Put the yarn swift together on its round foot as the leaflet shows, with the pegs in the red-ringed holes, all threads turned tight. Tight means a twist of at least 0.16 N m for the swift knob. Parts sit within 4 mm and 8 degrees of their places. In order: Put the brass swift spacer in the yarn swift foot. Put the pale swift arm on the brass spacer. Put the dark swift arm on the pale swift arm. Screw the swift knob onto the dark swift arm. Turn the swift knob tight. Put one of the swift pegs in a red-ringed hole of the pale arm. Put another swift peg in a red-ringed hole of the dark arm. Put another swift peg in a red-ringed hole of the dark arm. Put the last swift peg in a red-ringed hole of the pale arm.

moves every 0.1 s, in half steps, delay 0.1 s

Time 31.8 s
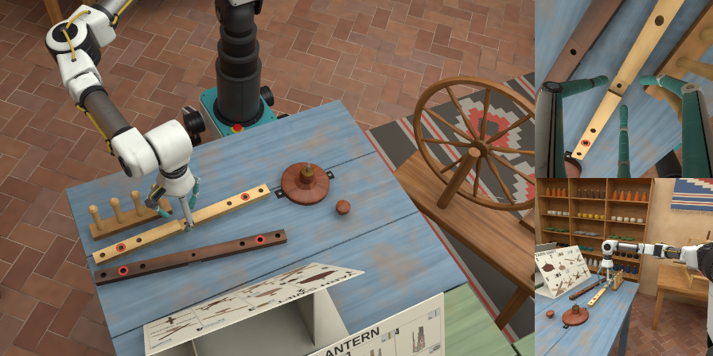C556 R461787409500600500454500589059t500464700i531518699m469518700e403714473

R507538502
R504534501e489500506
hold
R504512499
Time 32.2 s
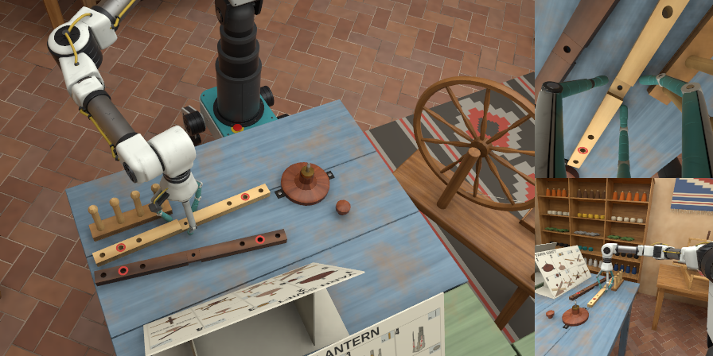C556 R462793409500600500454500589059t500464700i531518699m469518700e403716473

hold
Rt500503500i498498500m503499500
Rt500509500i493496500m507496500
Rt500512500i490494500m510494500
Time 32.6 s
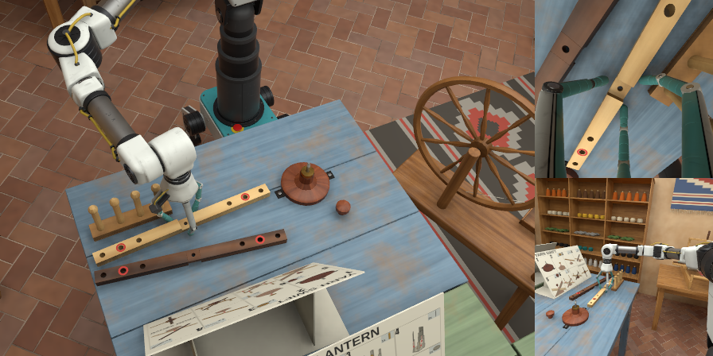C556 R462794409500600500454500589055t500466700i530517700m471517700e403716473

Rt500502500i499499500m501499500
Rt500504498i495497498m505497498
Rt500509497i490494497m510494497
R502500499t500513497i485491496m515491496
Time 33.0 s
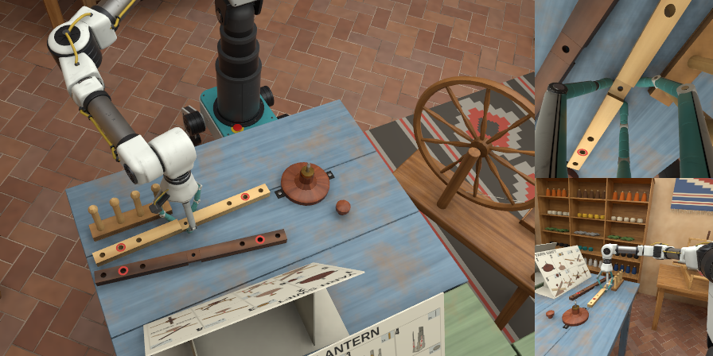C556 R462794409500600500454500589040t500473699i522513699m478513699e403716473

R502492499i490492497m510492497
R502480499t500513497i495492498m506492498
R504458499t500512497i497492498m503492498
R506436500i497491498m503491498
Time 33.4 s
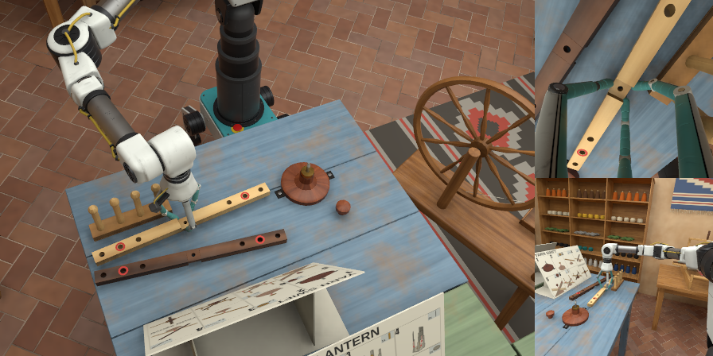C556 R462792409500600500454500589031t500474699i516512698m484512698e403715473

R516410503i498491498m502490498
R528396510500502500500
R551392519
R571398529i499490498m502491498
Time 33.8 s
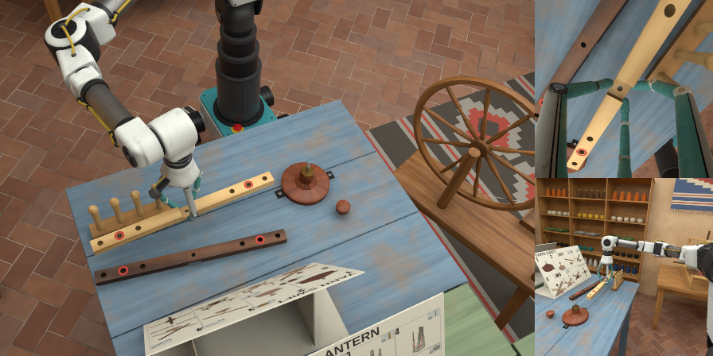C556 R465777410500600500455501589031t500474699i516512698m484511698e403711473

R590414537
R605430543501502502500i500490499m501491499
R613446547
R619458549m500490499
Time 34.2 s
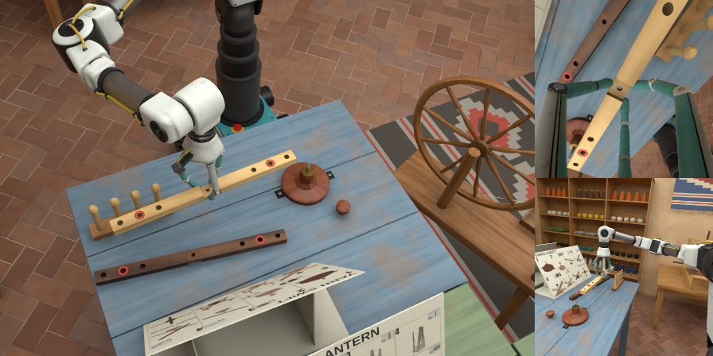C556 R479763416500600499456501590032t500473699i517511698m484511698e410708469

R622472550
R625482551502502499500
R625492551e568494477
R625498551
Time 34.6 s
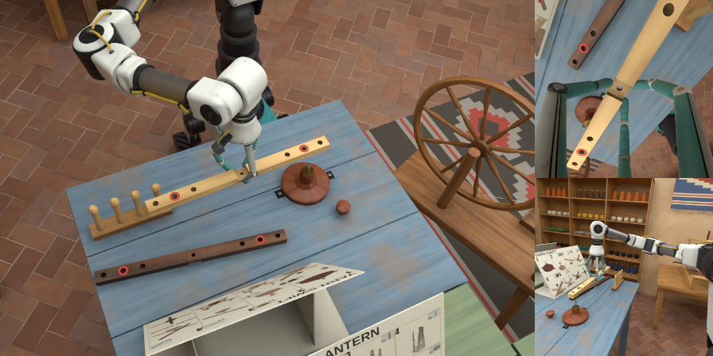C556 R499758425500600500457500590032t500473699i517510698m484511698e422707463

R625506551
R625512551500502500500
R625522551
R619526549
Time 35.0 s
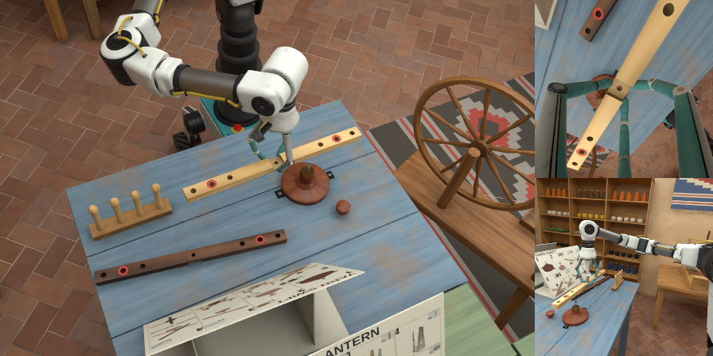C556 R519759433500600500457500590032t500473699i517510698m484511698e437707460

R605532543
R585536535
R556536523
R532532513
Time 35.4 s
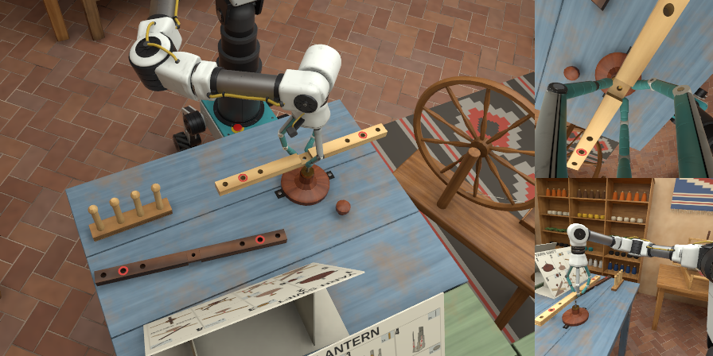C556 R536763440499600500458500591032t500473699i517510698m484511698e451709458

R514522504
hold
R504504499499500498500
hold
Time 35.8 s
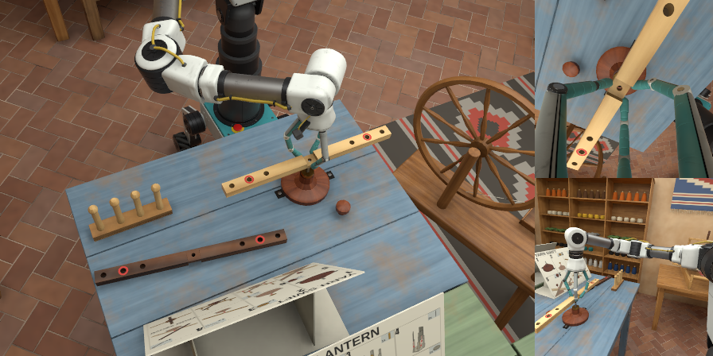C556 R538767441500600500458500591032t500473699i517510698m484511698e454711458

hold
hold
R504506501
R503510503498502501500
R503516503
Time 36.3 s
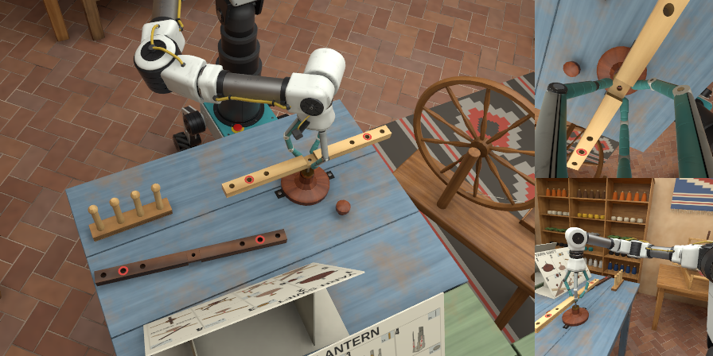C556 R538767441500600500458500591032t500473699i517510698m484511698e454711458

R503520503
R502526499
R502532499
R502538499
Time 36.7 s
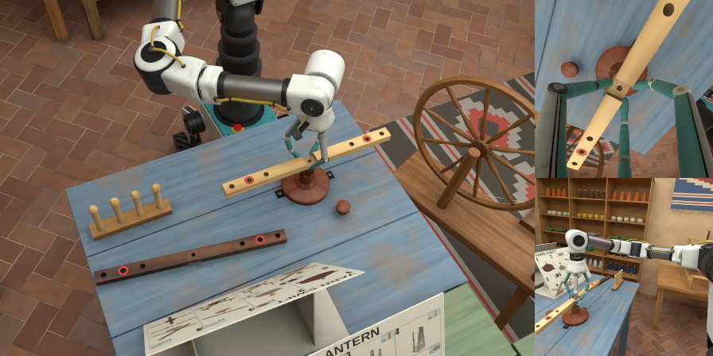C556 R538769442500600499459501591032t500473699i517510698m484511698e453712459

R504540499
R504534499
R504526499
R502516499
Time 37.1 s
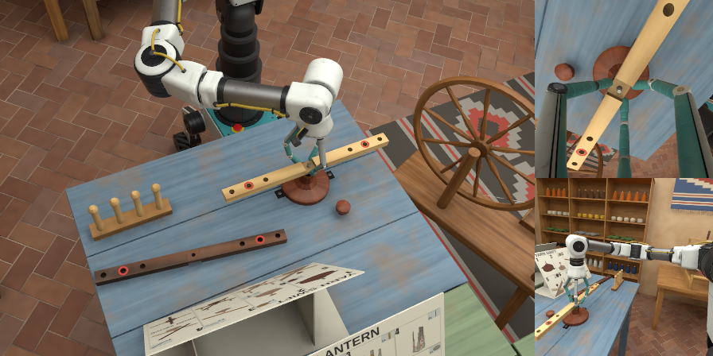C556 R538775442500600499459501591032t500473699i517510698m484511698e453715459

hold
hold
hold
R504504499t500511497i500494499m500494499
Rt500504499i500498500m500498500
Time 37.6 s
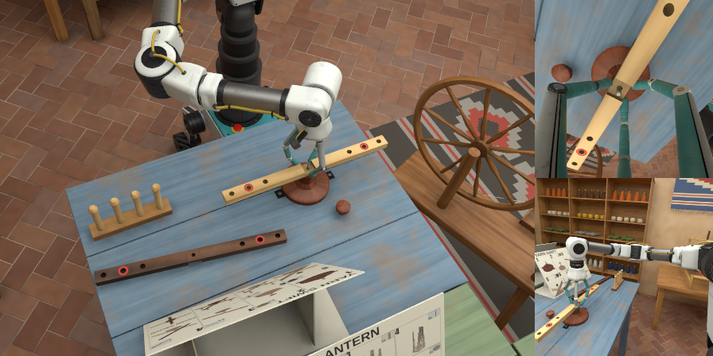C556 R538777442500600499459501591032t500472699i517511698m484511698e453716459

Rt500499500i501500500m499500500
Rt500499500i501500500m499500500
Rt500498500i502501500m498501500
Rt500498500i503501500m497501500
Rt500496500i507503500m493503500
Rt500497500i508503501m492503501
Rt500499500i506503501m493503501
